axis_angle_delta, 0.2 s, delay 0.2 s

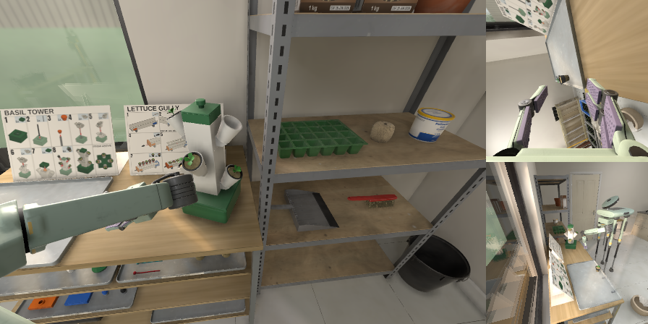R 688 212 940, 37 84 -40, -31 -30 -90, 68. Base. Head -18 36. Camera 239 -27 1363, 77 -25 -59, -31 -95 0

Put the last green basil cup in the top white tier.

position: 1.2 7.7 0.2; rotation: -0.55 -0.55 0.63 29.1
base: 0.0 0.0 0.0
